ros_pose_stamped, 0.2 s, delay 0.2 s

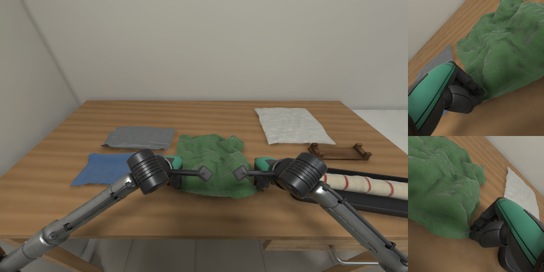R 409 -162 900, 0 0 -100, 100 -4 0, 0, tips 13 40 125, 17 52 126, 3 50 126, -13 47 122, -28 49 109. L 413 81 900, -1 0 -100, -100 5 1, 0, tips 13 -40 124, 19 -52 126, 4 -45 124, -13 -47 122, -28 -49 109. Base. Head 0 35. Camera 129 0 1336, 76 0 -65, 0 -100 0
right_pose: {position: {x: 0.4091, y: -0.1625, z: 0.9000}, orientation: {x: 0.722, y: 0.692, z: -0.001, w: 0.002}}
right_gripper: {position: 0.0000}
right_thumb: {thumb_x: 0.0130, thumb_y: 0.0397, thumb_z: 0.1249}
right_index: {index_x: 0.0168, index_y: 0.0523, index_z: 0.1258}
right_middle: {middle_x: 0.0033, middle_y: 0.0502, middle_z: 0.1264}
right_ring: {ring_x: -0.0129, ring_y: 0.0470, ring_z: 0.1221}
right_little: {little_x: -0.0277, little_y: 0.0491, little_z: 0.1095}
left_pose: {position: {x: 0.4126, y: 0.0808, z: 0.9005}, orientation: {x: 0.691, y: -0.723, z: -0.003, w: 0.003}}
left_gripper: {position: 0.0000}
left_thumb: {thumb_x: 0.0128, thumb_y: -0.0404, thumb_z: 0.1237}
left_index: {index_x: 0.0189, index_y: -0.0519, index_z: 0.1258}
left_middle: {middle_x: 0.0036, middle_y: -0.0449, middle_z: 0.1243}
left_ring: {ring_x: -0.0128, ring_y: -0.0466, ring_z: 0.1216}
left_little: {little_x: -0.0276, little_y: -0.0488, little_z: 0.1093}
base: {forward: 0.0000, left: 0.0000, turn_left: 0.000}
head: {pan: 0.000, tilt: 0.618}

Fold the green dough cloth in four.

right_pose: {position: {x: 0.4293, y: -0.1615, z: 0.9301}, orientation: {x: 0.729, y: 0.684, z: -0.005, w: 0.003}}
right_gripper: {position: 0.0005}
right_thumb: {thumb_x: 0.0175, thumb_y: 0.0658, thumb_z: 0.1135}
right_index: {index_x: 0.0196, index_y: 0.0371, index_z: 0.1198}
right_middle: {middle_x: 0.0044, middle_y: 0.0425, middle_z: 0.1219}
right_little: {little_x: -0.0277, little_y: 0.0497, little_z: 0.1094}
left_pose: {position: {x: 0.4344, y: 0.0817, z: 0.9293}, orientation: {x: 0.682, y: -0.731, z: -0.004, w: 0.002}}
left_thumb: {thumb_x: 0.0177, thumb_y: -0.0618, thumb_z: 0.1148}
left_index: {index_x: 0.0196, index_y: -0.0355, index_z: 0.1187}
left_middle: {middle_x: 0.0045, middle_y: -0.0409, middle_z: 0.1222}
left_ring: {ring_x: -0.0128, ring_y: -0.0473, ring_z: 0.1216}
left_little: {little_x: -0.0277, little_y: -0.0490, little_z: 0.1093}
base: {forward: 0.0001, left: 0.0000, turn_left: 0.000}
head: {pan: 0.002, tilt: 0.618}
